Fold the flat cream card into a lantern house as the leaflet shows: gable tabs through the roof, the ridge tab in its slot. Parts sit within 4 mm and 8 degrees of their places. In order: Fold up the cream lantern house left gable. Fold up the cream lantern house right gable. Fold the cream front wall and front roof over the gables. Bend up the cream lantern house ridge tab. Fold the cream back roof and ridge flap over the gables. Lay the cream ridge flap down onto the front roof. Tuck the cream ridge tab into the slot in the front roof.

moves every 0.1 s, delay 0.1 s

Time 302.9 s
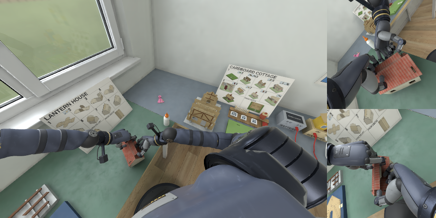C549 R467647305434544439461550578029t516517607i516577608m506544574r490540566l479539560e589613303 L454648316504600503418505443012t517468605i516424612m506456570r490459562l479460556e394542265

Lt500499500i500501500
Li500502500m500500499
Lt500498499i500503499r500500499
hold
Lt500501500i500498500
Lt500502501m500500501r500500501
hold
Lt500500501
Lt500499500i500501500
Lt500498499i500502499m500500499r500500499
Lt500499500i500501500
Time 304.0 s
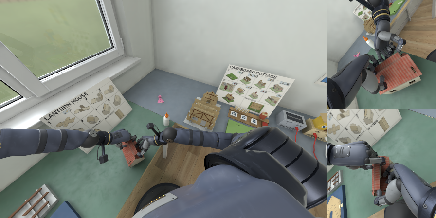C549 R467647306434544439461550578029t516517607i516577608m506544574r490540566l479539560e589613303 L454648316504600503418505443012t517468605i516425611m506456570r490459562l479460556e394542266

Lt500501500i500499500
Lt500501500m500500501r500500501
Ll500500501
hold
Lt500499500i500501500l501500500
Lt500498500i500502500m500500499r500500499
Lt500498499i500503499
Lt500499500i500501500l500500499
Lt500501500i500498500
Ll500500501
Lm500500501r500500501l500500501
hold
Lt500499500i500501500
Lt500498500i500502500m500500499r500500499
